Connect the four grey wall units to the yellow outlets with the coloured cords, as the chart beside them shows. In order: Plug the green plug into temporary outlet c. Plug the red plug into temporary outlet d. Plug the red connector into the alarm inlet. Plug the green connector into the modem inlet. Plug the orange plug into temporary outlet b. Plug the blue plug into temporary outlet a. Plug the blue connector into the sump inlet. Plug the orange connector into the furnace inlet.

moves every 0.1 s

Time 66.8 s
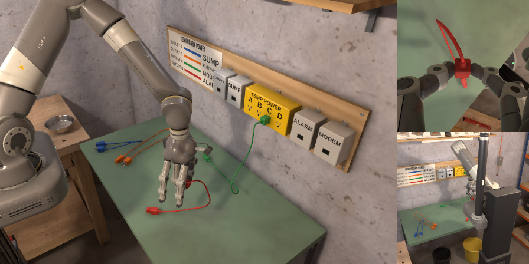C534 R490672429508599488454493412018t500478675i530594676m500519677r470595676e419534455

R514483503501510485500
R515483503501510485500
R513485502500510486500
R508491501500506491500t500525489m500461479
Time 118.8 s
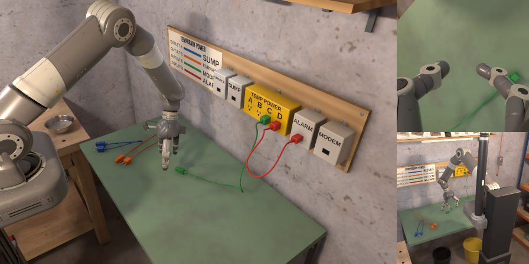C534 R469691476487591461498539592041t500467676i530625657m500531678r470625657e446551449

R510500500508513511500
R512501502510511511500
R513501503511511511500
R513501503512511510500
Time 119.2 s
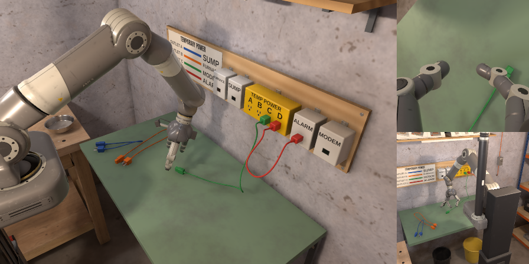C534 R473691477466591477509527596041t500467676i530625657m500531678r470625657e457556439

R513501503512510510500
R513501503512510511500
R513502503512510511500
R513502503512511510500
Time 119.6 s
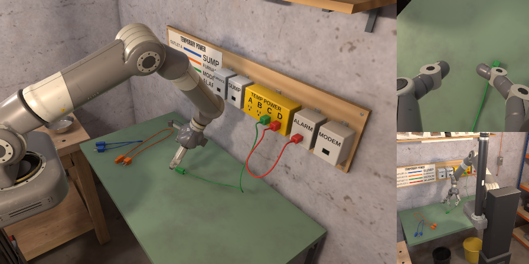C534 R478691479450587499520513597041t500467676i530625657m500531678r470625657e467562426

R512501503512511511500
R512502503512510511500
R512503503512510510500
R512502503512511510500
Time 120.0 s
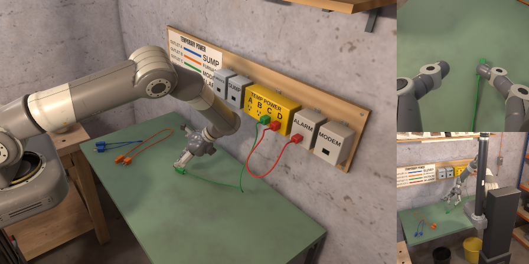C534 R483692481439576522534500594041t500467676i530625657m500531678r470625657e475572415

R512502503511511511500
R511502503511510511500
R508505504510509509500
R504507505509508507500
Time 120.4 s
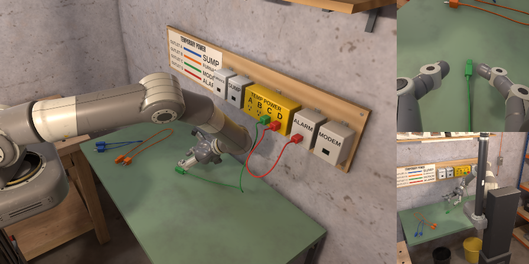C534 R488693483433561543548492587041t500467676i530625657m500531678r470625657e479585405

R499509506505504504500
R496509507502502502500
R496506505
R499502501
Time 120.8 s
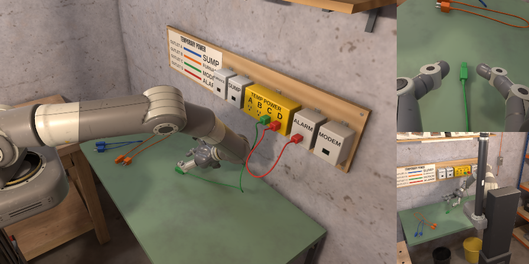C534 R487696486432555548552490585041t500467676i530625657m500531678r470625657e480591404

hold
hold
hold
hold
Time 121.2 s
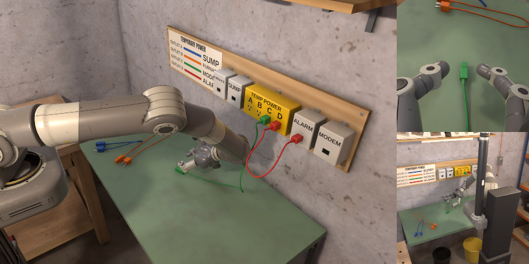C534 R487696486432556548552490585041t500467676i530625657m500531678r470625657e480591404

R499500500
R499500501
hold
hold
hold
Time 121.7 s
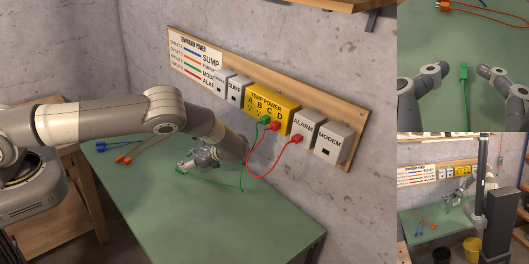C534 R487696486432556548552490585041t500467676i530625657m500531678r470625657e480590404

R496503507
R492507513500499501500
R492516513
R494524509
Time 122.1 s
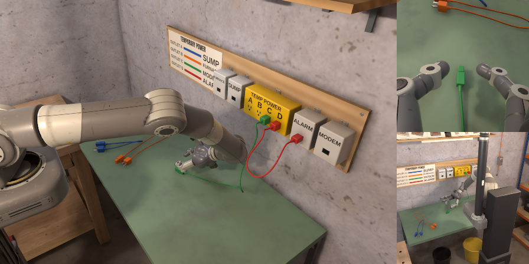C534 R484701491431555548551490585041t500467676i530625657m500531678r470625657e480594407

R498527505
R500528503
R500526502
R499523501
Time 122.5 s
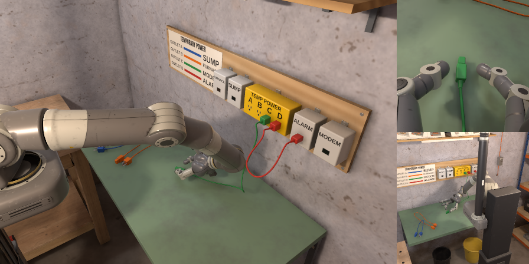C534 R484713492431555548551490585041t500467676i530625657m500531678r470625657e479605411

R500517501
R500512501
hold
hold
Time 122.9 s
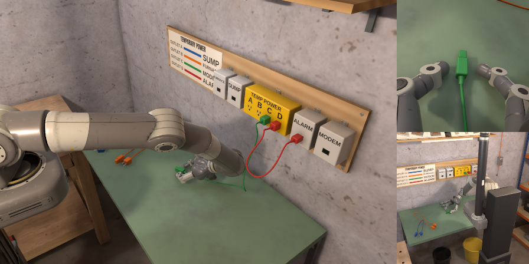C534 R484717492431555548552490585040t500468676i530625657m500531678r470625657e478610412

R499502500t500504500m500495499
R499503500m500494499
Rt500504500m500494500
Rt500505500m500496500
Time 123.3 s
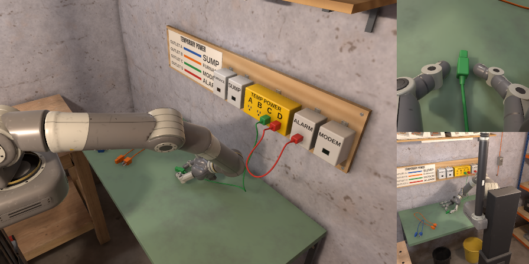C534 R484717492431555548552491585033t500469676i530625657m500526678r470625657e478610412

R500503501m500496500
Rt500505500m500495500
Rt500505500m500495500
Rt500505500m500495500
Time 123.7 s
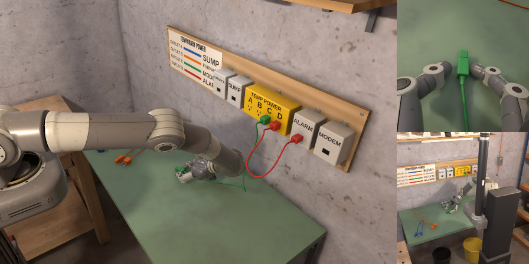C534 R484717492431555547552491585026t500472676i530625657m500521678r470625657e478610412

Rt500505500m500495500
Rt500506500m500495500
Rt500506500m500495500
R500501500t500506499m500495500
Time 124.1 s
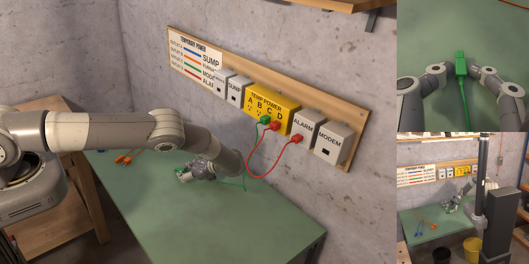C534 R484717492431555547552491585017t500475676i530625657m500515678r470625657e478610412

R499496498t500506499m500495500
R497489496t500506498m500492497
R494478491t500516494i500497503m500476488r500496503
R493470485500501501500t500518492i500492507m500472485r500491507
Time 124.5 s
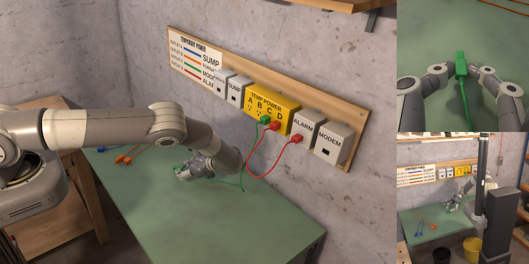C534 R482710489432555548552490585012t500478676i530623658m500513678r470622659e480604409

R495467474500503503500t500516494i500491508m500477489
R497469463500506505500t500518492i500491507m500473486r500492506
R502477455500509507500t500521491i500491507m500469483r500492506
R505486450500510509500t500524489i500493505m500465480r500492505
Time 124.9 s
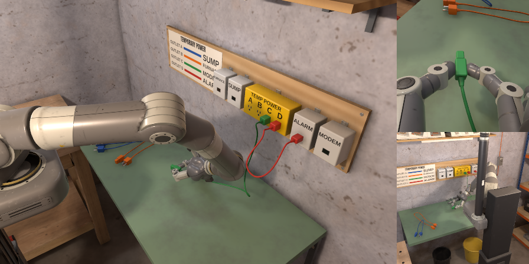C534 R482699473434550555562495579012t500478676i530612667m500513677r470612667e481590393

R507491448500511511500t500526488i500493505m500461477r500492505
R508492448500511511500t500529485i500496502m500458473r500492505
R508493448501511511500t500529486i500497502r500492505
R507493448501512511500r500492505
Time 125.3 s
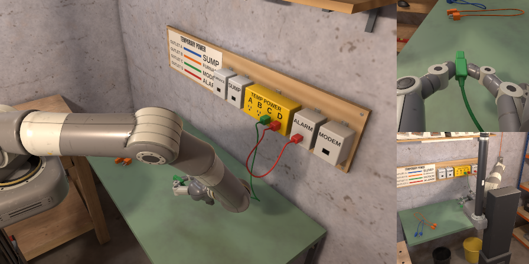C534 R485695450437540567575505566011t500479675i530607671m500513677r470603672e479588374

R507493448500512511500i500496502r500492504
R508492449500512511500i500498501
R511491454500512511500
R513491460500511511500i500497501r500497501
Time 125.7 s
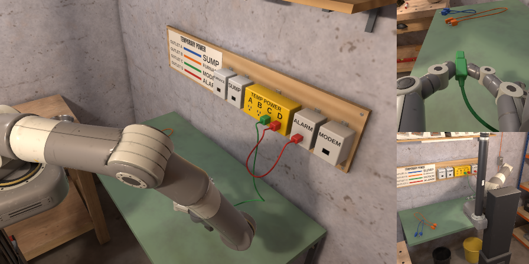C534 R490691429446531578584518551011t500479675i530604672m500513677r470596676e475588358

R509494477501506508500
R503498493
R500500501i500495502
Rt500524489i500494503m500464479r500498501
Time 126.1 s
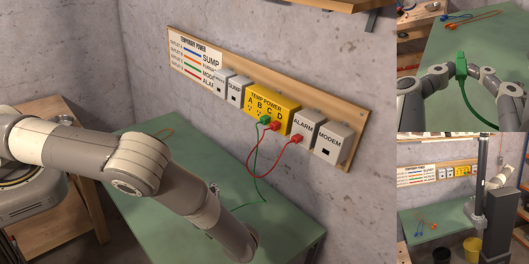C534 R492690425447527580585522548011t500479675i530599674m500513677r470594676e473590355

Rt500518492i500492504m500471485r500495502
Rt500513495i500492503m500479490
Rt500512496i500496502m500480491r500498501
R501499500i500499500r500502499
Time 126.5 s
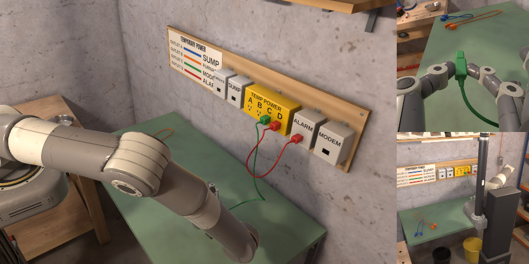C534 R492690425447527580585522549012t500478676i530591678m500513677r470590678e473590355

R509494493500504505500
R519487485500509510500t500514495i500502499r500503499
R526484483500511513500m500478490
R528482485501511515500i500502499
